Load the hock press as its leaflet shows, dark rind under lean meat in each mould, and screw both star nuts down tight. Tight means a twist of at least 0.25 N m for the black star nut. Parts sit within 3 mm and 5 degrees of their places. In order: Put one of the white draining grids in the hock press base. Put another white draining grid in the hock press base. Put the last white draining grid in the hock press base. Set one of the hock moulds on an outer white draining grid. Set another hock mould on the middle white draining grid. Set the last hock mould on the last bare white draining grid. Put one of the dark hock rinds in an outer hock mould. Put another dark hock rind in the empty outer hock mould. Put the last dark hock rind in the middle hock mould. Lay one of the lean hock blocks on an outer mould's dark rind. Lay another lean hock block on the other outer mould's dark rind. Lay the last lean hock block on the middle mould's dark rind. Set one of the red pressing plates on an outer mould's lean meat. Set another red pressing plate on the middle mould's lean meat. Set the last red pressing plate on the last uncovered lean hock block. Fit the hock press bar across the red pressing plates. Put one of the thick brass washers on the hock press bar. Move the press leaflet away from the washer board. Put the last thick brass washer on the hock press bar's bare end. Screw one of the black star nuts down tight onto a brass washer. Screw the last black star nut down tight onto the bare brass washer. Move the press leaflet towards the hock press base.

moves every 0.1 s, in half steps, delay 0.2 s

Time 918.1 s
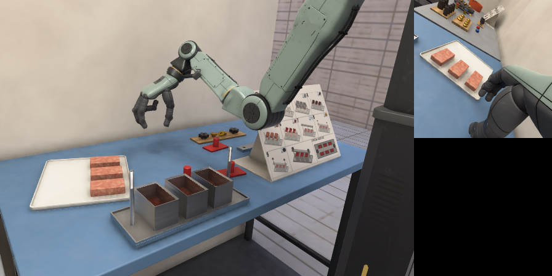C520 R460581504499600498407498462059t520517649i531595650m508596650r487549579e542555464

R447522468502502501500t500489500i500511500m500510500
R437526460502504501500t500489500i500511500m500511500
R429530456502504501500t500489500i500511500m500511500
R425532454502504501500t500489500i500510500m500511500
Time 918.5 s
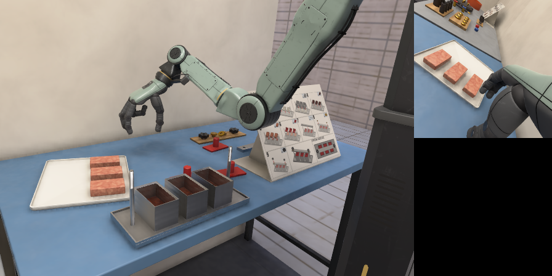C520 R448586497499600498407499464083t519505649i531608650m508607650r487549579e538554461

R422532454502504501500
R428528457501504503500
R436526459501504503500
R450520467503504504500
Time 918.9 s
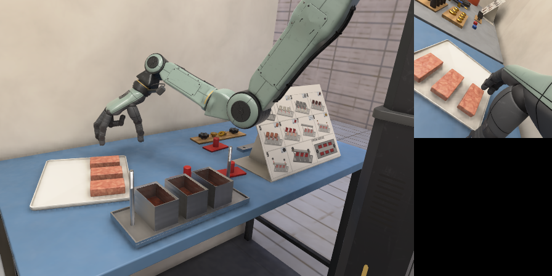C520 R432593488500600499406500467105t519494649i531618650m508618650r487549579e530552458

R463514477
R479506488501502503500
R495502497
hold
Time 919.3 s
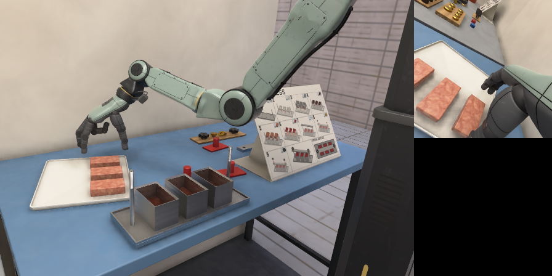C520 R423596482499600500405499469105t519494649i531618650m509618650r487549579e526550456

hold
R501516503
R501534503
R502540501
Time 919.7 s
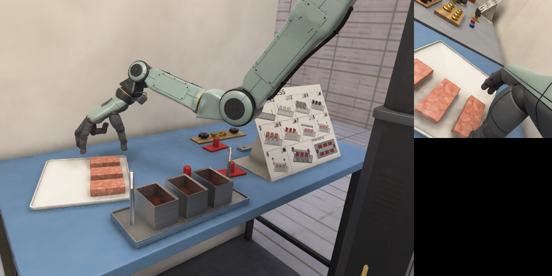C520 R423598482499600500405499469105t519494649i531618650m509618650r487549579e527550456

R502534501
R500526500499500502500
R500520500
R500510500
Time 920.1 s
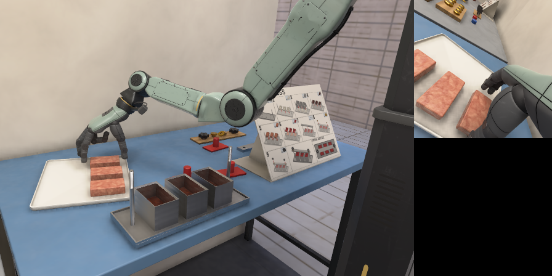C520 R424606483499600499405498469105t519494649i531618650m509618650r487549579e527551456

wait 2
Rt500502500i500498500m500498500
Rt500505500i500495500m500495500
hold
Rt500504500i500495500m500495500
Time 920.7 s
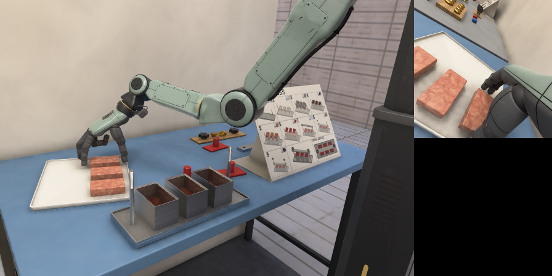C520 R423607482498600499405498469102t519495649i531616650m508617650r487549579e527551456

Rt500504500i500495500m500495500
Rt500504500i500495500m500495500
Rt500504500i500495500m500495500
Rt500499500i499500500m500495500
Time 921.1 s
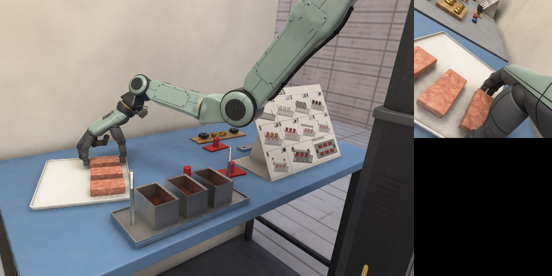C520 R423607483498600499405498469090t520501649i531610650m508611650r487549579e527551456

Rt500503500i500499500m500499500
Rt500510501i500496501m500497500r500500498
Rt500517501i500492501m500495500r500500496
Rt500517500m500493499
Rt501516500i499492500r500500497
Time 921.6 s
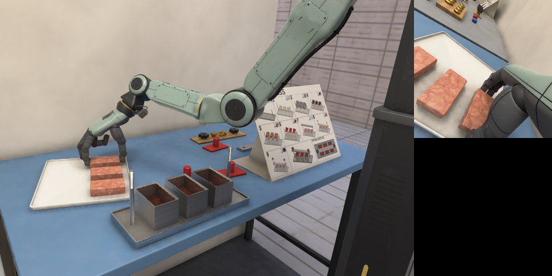C520 R424607483498600499405498469087t519503649i531608650m508609650r487549577e527551456

Rr500500497
Rr500500497
R500496500r500501497
R500492500r500501497
R500480500
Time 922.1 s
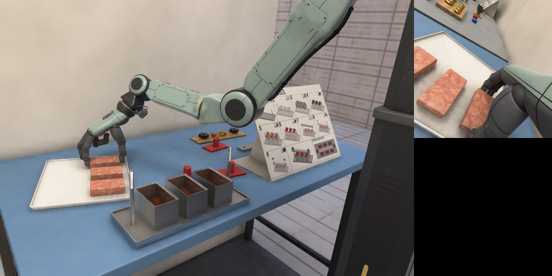C520 R424607482498600499405498469086t519503649i531608650m508608650r487549573e527551456

R504468500r500501497
R516456495
R529450489
R544448483r500501498
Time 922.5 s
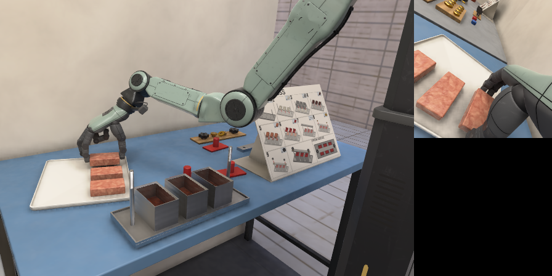C520 R424602482498600499405498469086t520503649i531608650m508608650r487550569e529551456

R552448481
R548456483
R537466487
R520482493
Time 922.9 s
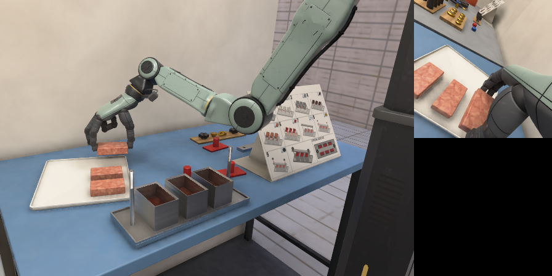C520 R434590479497600500405497469086t520503649i531608650m508608650r486551567e536556452

R506494497499500497500
hold
hold
hold
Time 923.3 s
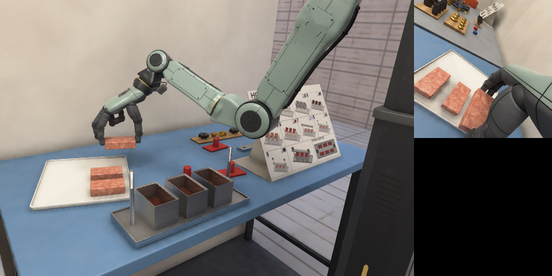C520 R438587477498600500405498469086t520503649i531608650m508608650r487551567e537556452

B493500497
B480500491
B466500485
B457501481
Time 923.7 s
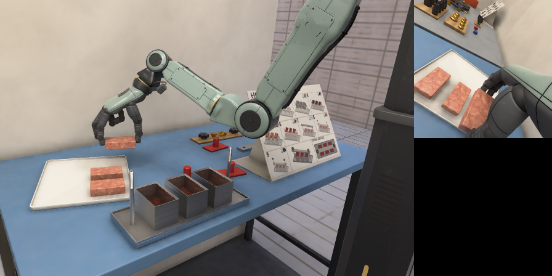C520 R439588477499600499405499470086t520503649i531608650m508608650r487551567e540556449

B451501478
R502498501 B450501478
B454501479
B461501482
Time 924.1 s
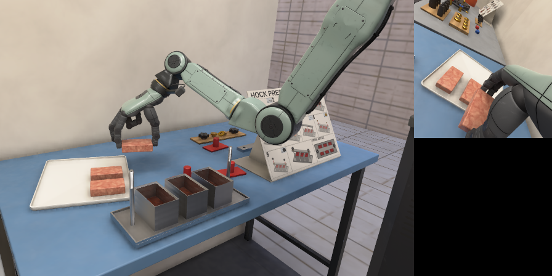C520 R457587471498600500403498475086t520503649i531608650m508608650r487551567e556556437

B471500488
R497502501 B485500495
hold
hold
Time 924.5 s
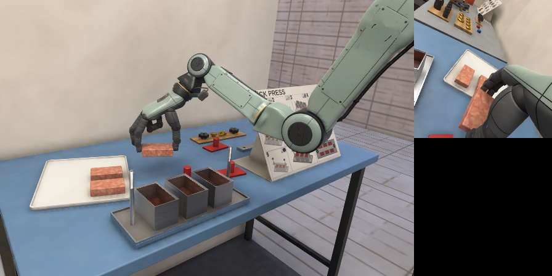C520 R470587465498600500402498480086t520503649i531608650m508608650r487551567e566556428

hold
hold
hold
hold
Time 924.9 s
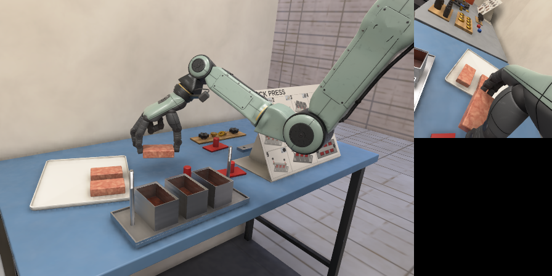C520 R469587466499600500402499480086t520503649i531608650m508608650r487551567e565556429

hold
hold
hold
R503498497
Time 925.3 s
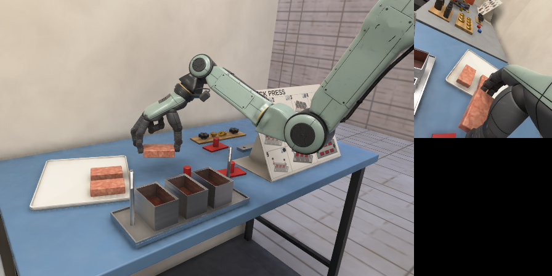C520 R469587466499600500402499480086t520503649i531608650m508608650r487551567e565556429

R509498493500506500500
R515496489500514500500
R525494482500520500500
R533494477500526500500
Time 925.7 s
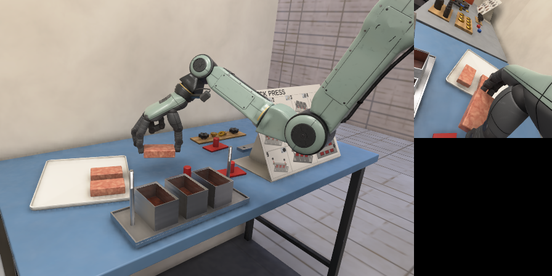C520 R471587465498600500401498484086t520503649i531608650m508608650r487551567e568558427

R541494474500530500500
R545494469500534500500
R546494467500536500500
R545494469500536500500
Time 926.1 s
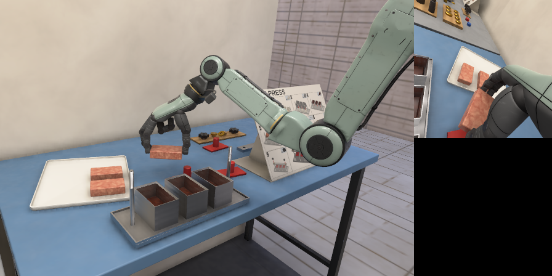C520 R479586460498600500400498505086t520503649i531608650m508608650r487551567e578562418

R546494467500536500500
R546494467500536500500
R546494467499534497500
R546494467499534497500
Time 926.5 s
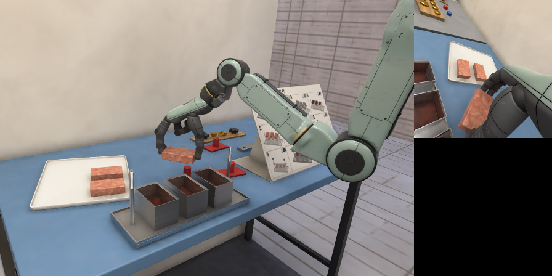C520 R489584452497600501406497533086t520503649i530608650m508608650r487551567e590565408

R545494469500536500500
R545496469500536500500
R544498468499534497500
R540502471499530497500
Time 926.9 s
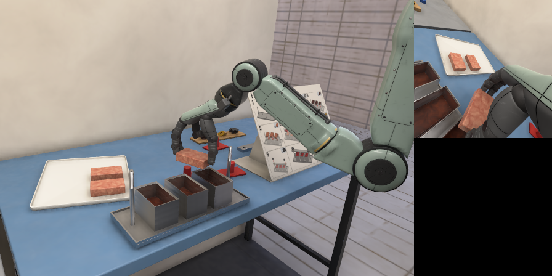C520 R499583445497600501418497558086t520503649i530608650m508608650r487551567e601565403

R533504477500526500500
R526508480500522500500
R516518487499514497500
R509522495
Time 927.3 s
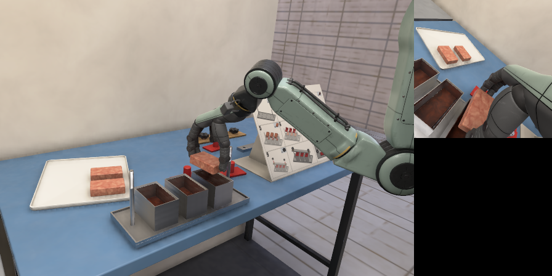C520 R508583440497600502434497575086t520503649i530608650m508608650r487551567e609565402

R503516499
R501506498500500500500
hold
hold
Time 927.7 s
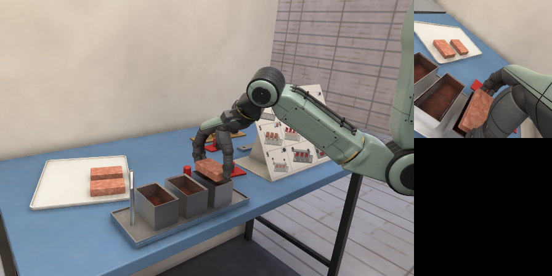C520 R509587438498600501437498577086t520503649i530608650m508608650r487551567e611565401

R500500500
R499504502499502502500
R499510502
R500512500
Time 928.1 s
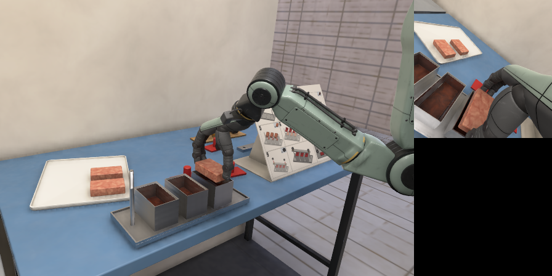C520 R509587438498600501437498578086t520503649i530608650m508608650r487551567e611565401

R501512498
R501510498
hold
hold
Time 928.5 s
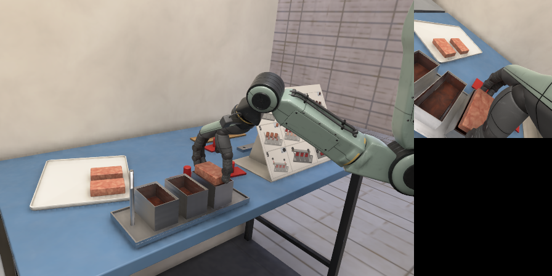C520 R509590438497600501438497578086t520503649i530608650m508608650r487551567e612565401

hold
R502500501t500508500i500496500m500496500
Rt501500500i500499500m500499500
Rt500499500i500501500m500501500
Ri500501500
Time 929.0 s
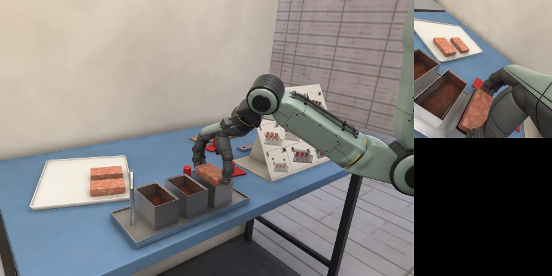C520 R509591438497600501438497578087t520502648i531608650m508608650r487551567e612565401

Rt499500500i500502500m500502500
Rt500499500i500502500m500503500r500499501
Rt500497500i500504500m500505500r500498506
Ri500504500
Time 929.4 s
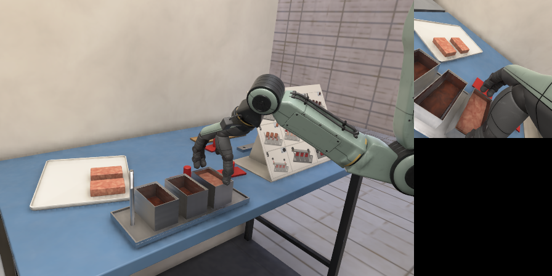C520 R509590438497600501438497578090t520501649i531610650m509611650r487551567e612565401

Rr500499507
Rr500499507
R500490500r500499506
R500474500
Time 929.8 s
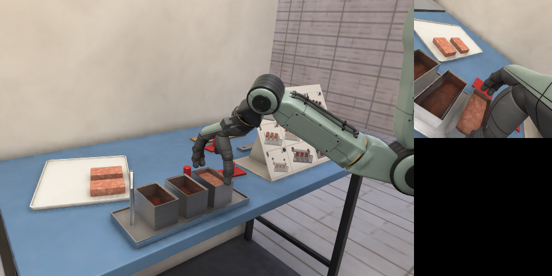C520 R509590438497600501438497578097t520498649i531614650m509614650r487549576e612565401

R488468504500494500500
R466472510501486498500
R445480518501478498500
R430494523498470499500
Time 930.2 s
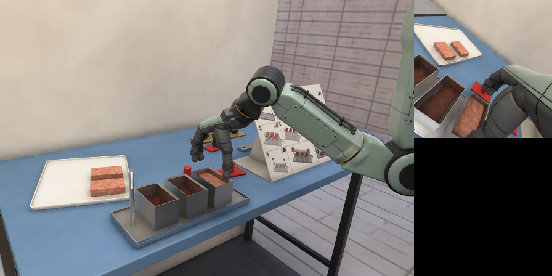C520 R506585439498600501434497575097t520498649i531614650m509614650r487548579e607565402

R422504526500466500500
R420508525500464500500
R423510524499464502500
R422510526501466503500
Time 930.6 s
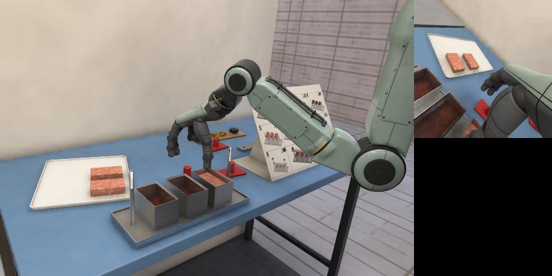C520 R490585444499600500417499556097t520498649i531614650m509614650r487548579e591565406

R420510525501466503500
R419512523499464502500
R420512525499464502500
R420510525501466503500
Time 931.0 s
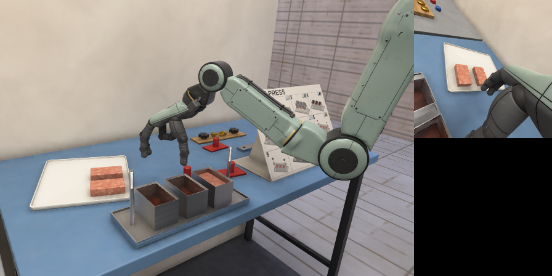C520 R472587450499600500405499531097t520498649i531614650m509614650r487548579e576562414

R420510525501466503500
R421512523499466502500
R423512524500466500500
R425512523501466503500
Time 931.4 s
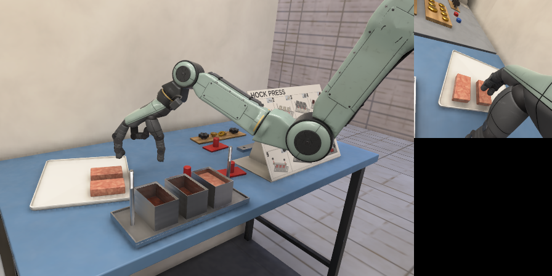C520 R454590455499600499400499504097t520498649i531614650m509614650r487548579e560555423

R431512521501470503500
R438514520499474502500
R444516516499476502500
R453520513501480503500
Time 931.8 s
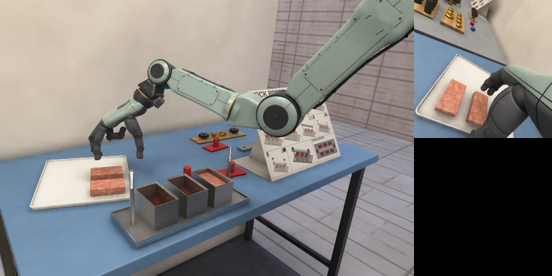C520 R439592460500600499402499481097t520498649i531614650m509614650r487548579e544544432

R463524511501484503500
R481518505
R495506502499498502500
hold
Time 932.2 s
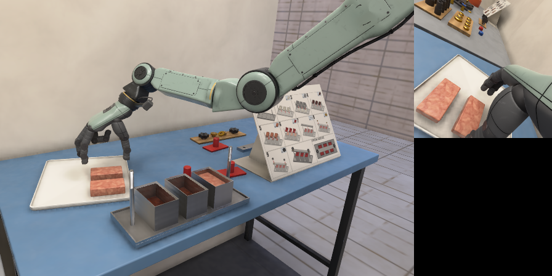C520 R430597463499600499405499469097t520498649i531614650m509614650r487548579e534534438

R500500500502500501500
hold
R499500497500500500500
R501500498t500499500i500501500m500501500
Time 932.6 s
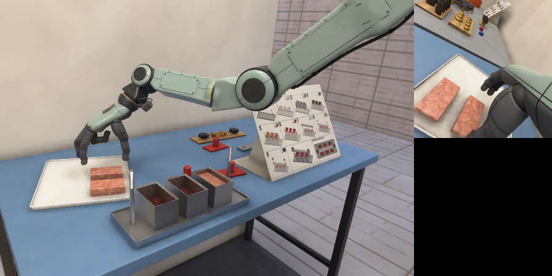C520 R430597463499600500405499469097t520498649i531614650m509614650r487548579e534534438

R501514498t500497500i500503500m500503500
R501530498
R501536498
R500536500
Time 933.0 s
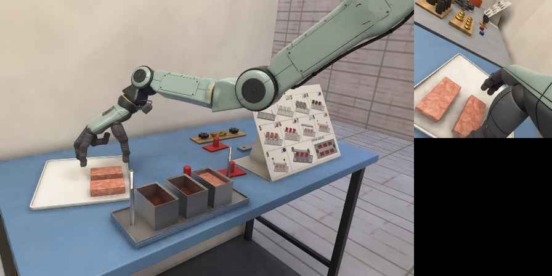C520 R430600462499600499405499469102t520496649i531617650m509617650r487548579e534534438

R500530500
R502520501
R502510501
R500504500
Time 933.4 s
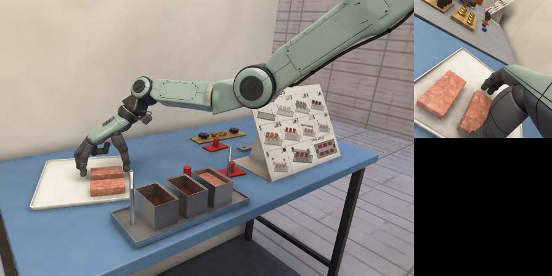C520 R430607462499600499405499469103t520495649i531617650m509617650r487548579e533533438

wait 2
Rt500502500i500499500m500499500
Rt500505500i500496500m500495500
Rt500506500i500495500
Rt500506500i500496500m500495500
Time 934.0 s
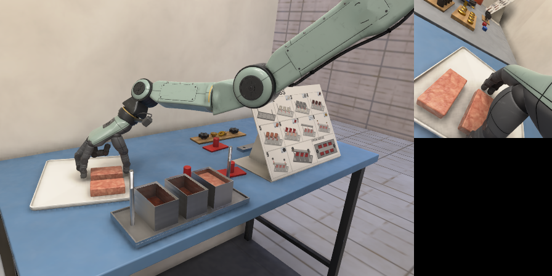C520 R430607462499600499405499469099t520497649i531615650m509616650r487548579e533533438

Rt499500500i500496500m500495500
Rt500498500i500495500m500495500
Rm500495500
Ri500496500m500501500
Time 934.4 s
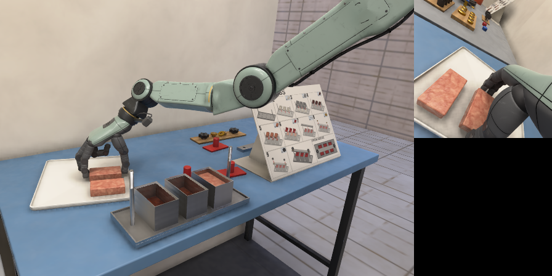C520 R430607462499600499405499469090t519500649i531609650m508609650r487548579e533533438

Ri500495500
Rt500501500i500501500m500499500
Rt500507501i500499500m500496500
Rt500514501i500496500m500493500r500500497
Rt500518501i499492500m500492499r500500496
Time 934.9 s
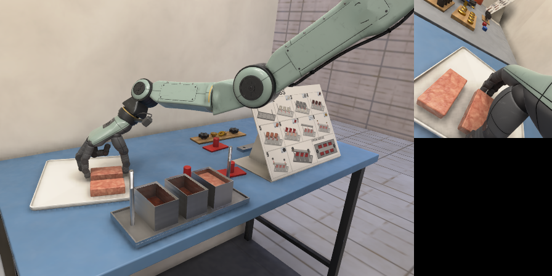C520 R430607462499600499405499469090t519499648i531607650m508608650r487548579e533533438

hold
Ri499491500m499491499r500500497
R500498500r500500497
R500494500r500500497
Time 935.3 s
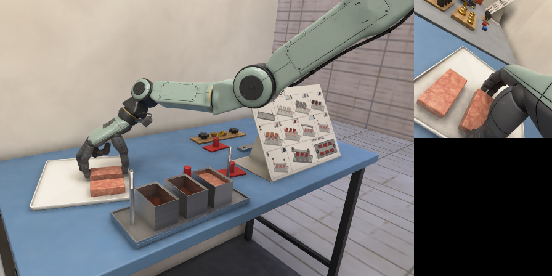C520 R430607462499600499405499469086t519501649i530607650m509607650r487548575e533533438

R500480500r500501497
R503464499r500501497
R508452492500504500500
R512444486500510500500r500501497
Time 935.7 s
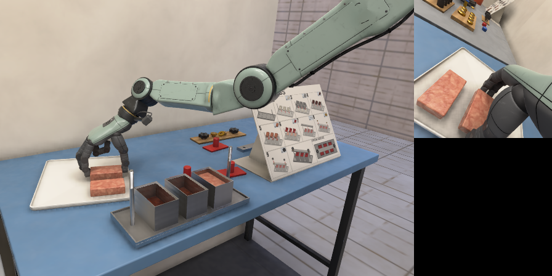C520 R430604462499600499405499469086t519501649i530606650m508606650r487549572e534534438

R521446476500516500500
R528458468500522500500
R533468462498526499500r500502499
R535470458498526499500
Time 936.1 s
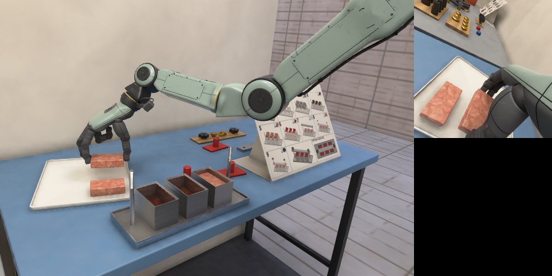C520 R434593458498600500403498478086t519501649i530606650m508606650r487550568e542543431

R542476452501532498500
R549484445501538498500
R555486436498542499500
R563488427499548497500
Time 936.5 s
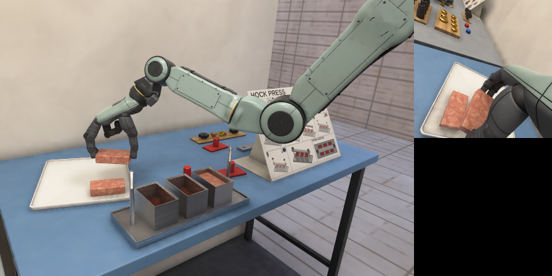C520 R443587449498600500400498501086t519501649i530606650m508606650r487552567e554553421

R570490421499554497500
R571490419501556498500
R571490419501556498500
R566492424501552498500
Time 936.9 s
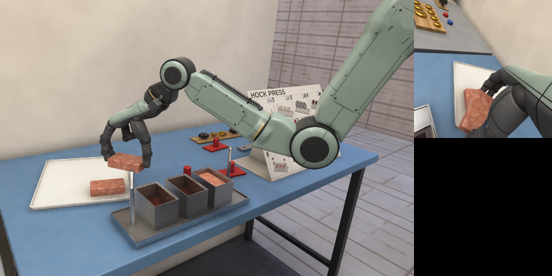C520 R457584433498600500408498539086t519501649i530606650m508606650r487552567e568560409

R558496433499544497500
R549502445499538497500
R538510455499530497500
R522518472499518497500
